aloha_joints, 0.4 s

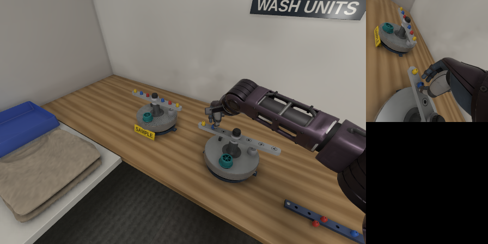R joints 93 1 -90 71 70 -56 38, 566 184 171, 4 6 -100, 76 64 7, 17, tips 13 24 105, 20 53 106, 5 54 105, -8 35 49, -18 34 45. Torso joints 607. Base. Camera 125 44 539, 66 40 -63, 52 -85 0
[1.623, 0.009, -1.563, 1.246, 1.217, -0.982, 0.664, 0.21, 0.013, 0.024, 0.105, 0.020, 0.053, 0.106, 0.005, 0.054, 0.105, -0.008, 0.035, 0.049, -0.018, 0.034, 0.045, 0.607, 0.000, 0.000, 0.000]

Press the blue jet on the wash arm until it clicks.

[1.655, -0.041, -1.562, 1.156, 1.305, -1.052, 0.583, 0.00, 0.013, 0.035, 0.105, 0.019, 0.042, 0.105, 0.005, 0.044, 0.105, -0.009, 0.034, 0.055, -0.018, 0.033, 0.050, 0.608, 0.000, 0.000, 0.000]
